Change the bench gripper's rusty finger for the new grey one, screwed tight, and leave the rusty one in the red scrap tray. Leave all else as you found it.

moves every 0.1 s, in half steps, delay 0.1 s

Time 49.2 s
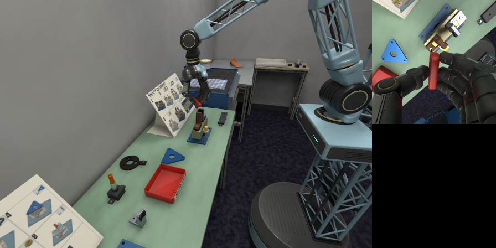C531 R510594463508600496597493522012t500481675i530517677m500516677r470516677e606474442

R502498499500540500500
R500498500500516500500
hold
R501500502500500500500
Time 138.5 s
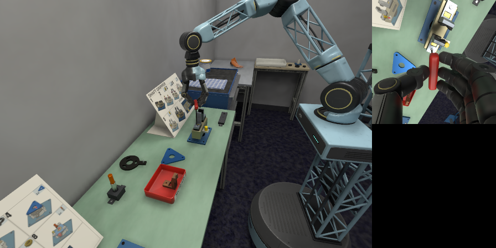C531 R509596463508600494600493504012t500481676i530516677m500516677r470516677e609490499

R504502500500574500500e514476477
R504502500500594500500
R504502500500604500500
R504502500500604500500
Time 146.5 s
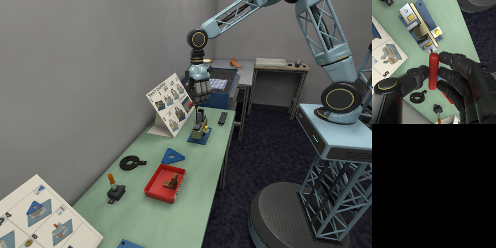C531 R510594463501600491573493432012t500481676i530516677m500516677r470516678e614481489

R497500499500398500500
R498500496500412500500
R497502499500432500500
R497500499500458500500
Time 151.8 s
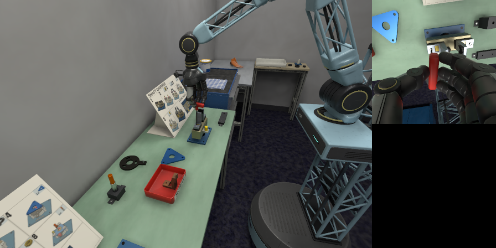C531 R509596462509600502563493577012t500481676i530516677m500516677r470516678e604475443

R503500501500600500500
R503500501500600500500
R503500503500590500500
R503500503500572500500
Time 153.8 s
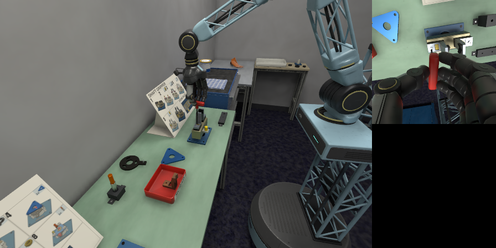C531 R509594462509600504534493594012t500481676i530516678m500516677r470516678e606474444

R503500497500402500500e517490521
R501498497500402500500
R501498497500402500500
R503500497500404500500
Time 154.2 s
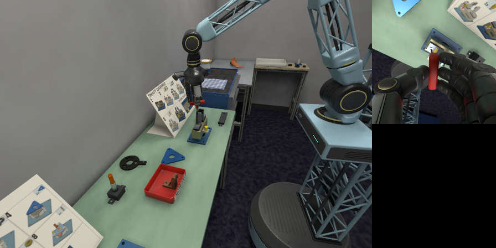C531 R509594462505600509472493596012t500481676i530516678m500516677r470516678e609473447

R503498497500408500500
R504498500500410500500
R504500500500410500500
R504500500500412500500
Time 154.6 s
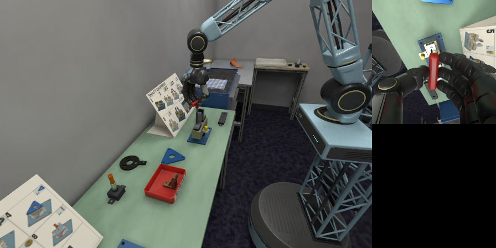C531 R510594461498600510419493558012t500481676i530516678m500516677r470516678e613471450

R503500501500414500500
R503498501499414498500
R503500501499416498500
R503500501498416501500
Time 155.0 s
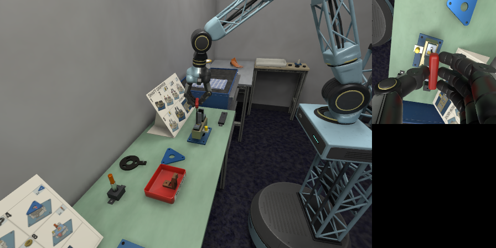C531 R510594461494600507400494499012t500481676i530516678m500516677r470516678e616470454

R503500503498416501500
R503498503500418500500e509504537
R502500504500418500500
R500500504499416498500
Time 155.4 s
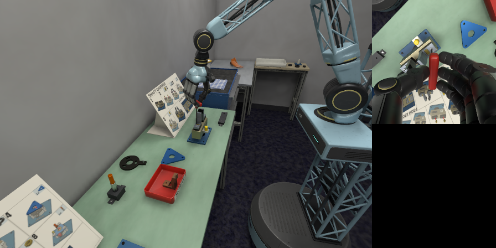C531 R511594461491600502418493443012t500481676i530516678m500516677r470516678e619470460

R502500504499416498500
R499500503500416500500
R500500504500414500500
R500500504500412500500
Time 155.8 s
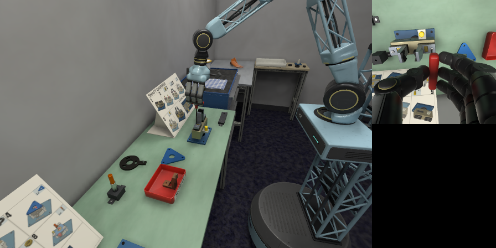C531 R511594462493600496473494404012t500481676i530516678m500516677r470516678e619472470

R499500503499410498500
R499500503499410498500
R496500502500408500500
R496502502500406500500
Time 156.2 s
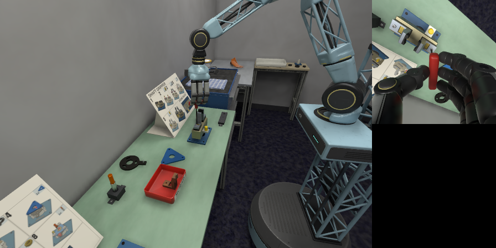C531 R510594463497600492538494408012t500481676i530516678m500516677r470516678e617476479

R498502501499404498500
R496500502499402498500
R498500501500400500500
R497500499500398500500e479536550
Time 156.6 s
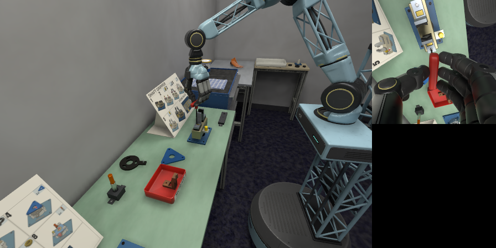C531 R510594463503600492584493446012t500481676i530516678m500516677r470516678e614480486

R497500499499412498500
R496500500499432498500
R497500499500458500500
hold
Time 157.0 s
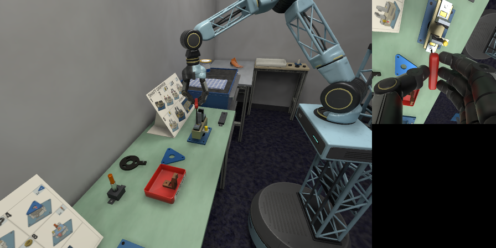C531 R509594463508600495600493504012t500481676i530516678m500516677r470516678e610487496

hold
R503500501500500500500
hold
hold
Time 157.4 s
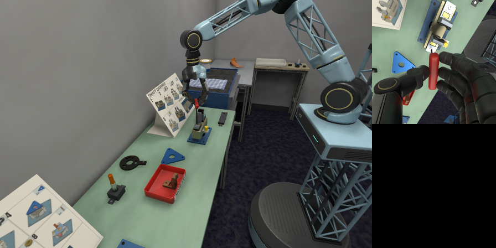C531 R510594463508600495600493506012t500481676i530516678m500516677r470516678e610487496

R497500499
R497502497
R498504496
R500506500
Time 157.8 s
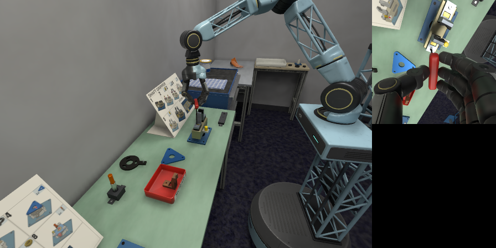C531 R509594462508600495600493505012t500481676i530516678m500516677r470516678e610487496

R500506500
R500508500
R500508500
R500504500
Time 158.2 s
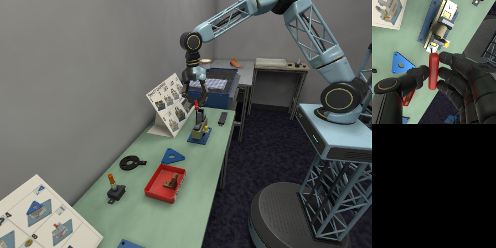C531 R509596462508600495600493505012t500481676i530516677m500516677r470516678e609488496

hold
hold
R500502500500522500500
R501502502500546500500
R503502501500574500500
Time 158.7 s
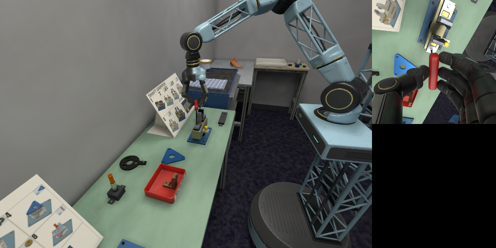C531 R509596462507600494600493495012t500481676i530516677m500516677r470516678e609487495

R504502500500594500500
R504502500500602500500
R504502500498602501500
R503500501498600501500
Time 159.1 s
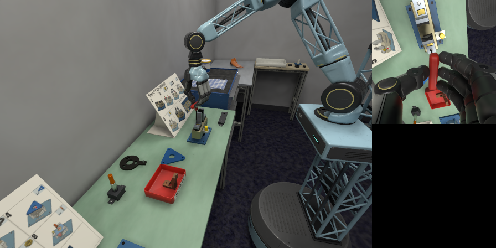C531 R510596462501600491570493429012t500481676i530516677m500516677r470516678e613480486

R504500500500598500500
R503500497500596500500
R503500497500594500500
R502500499500592500500
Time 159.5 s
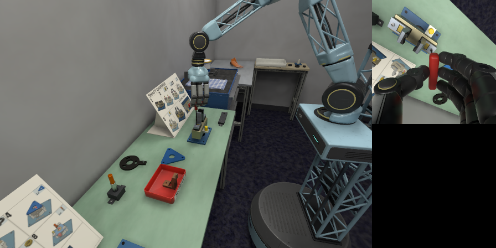C531 R510596462495600492508492401012t500481676i530516678m500516677r470516678e616475476

R501500497500590500500
R501500497500588500500
R501500497501588502500
R501500497501586502500
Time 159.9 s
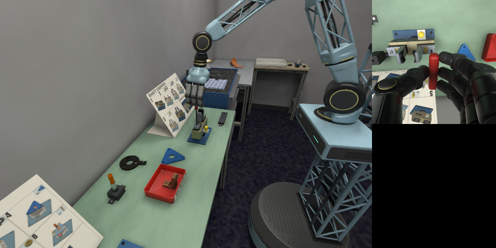C531 R510596462492600497446493416012t500481676i530516677m500516677r470516678e618471467

R500500496500584500500
R498500496500584500500
R499500498500584500500
R499500498500584500500
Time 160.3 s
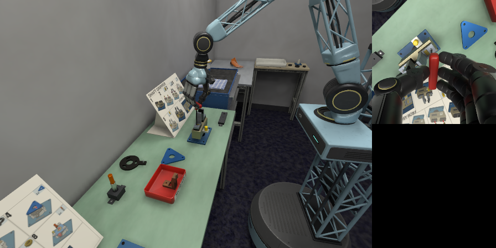C531 R510596462491600501411493455012t500481676i530516678m500516677r470516678e617470461

R499500498500584500500
R497500499500584500500
R497500499501584502500
R497500499503584501500
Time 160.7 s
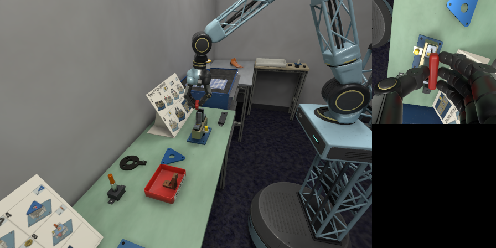C531 R510597461494600506401493514012t500481676i530516678m500516677r470516678e616470454

R497500499502586499500
R497500499500586500500e482508483
R496500502500586500500
R498500501500588500500
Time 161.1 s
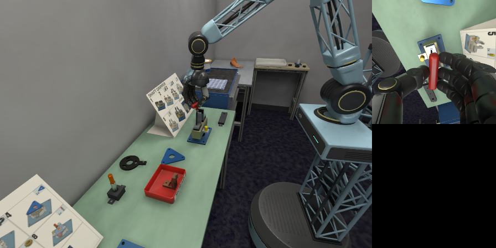C531 R510597461499600509433493574012t500481676i530516677m500516677r470516678e611471449

R497500499500590500500
R498500501500592500500
R497500503500594500500
R497500503500596500500
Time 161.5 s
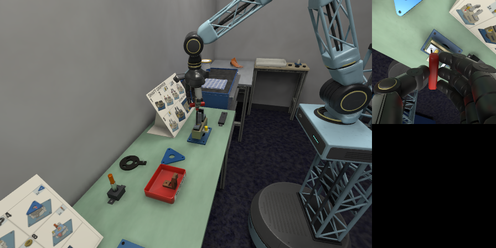C531 R509597462505600507494493600012t500481676i530516678m500516677r470516678e608473445

R499500503500596500500
R501500502500598500500
R502500504500600500500
R500500504500600500500
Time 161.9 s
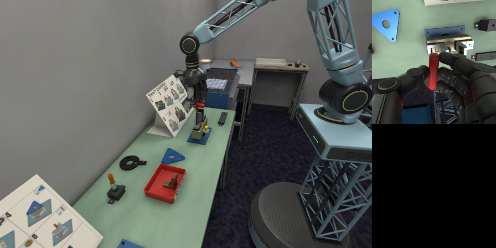C531 R509597462509600503560493580012t500481676i530516678m500516677r470516678e605475441

R501500502500600500500
R501500502500600500500
R503500503500592500500e500500494
R503500503500576500500
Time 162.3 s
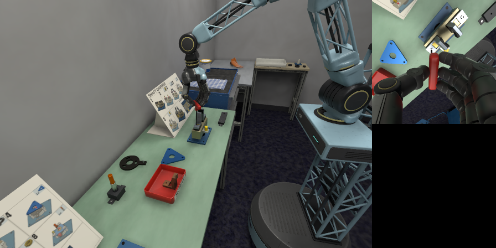C531 R509597462508600497597493522012t500481676i530516677m500516677r470516678e604475438

R502498504500554500500
R500498500498526501500
hold
R502500499500500500500
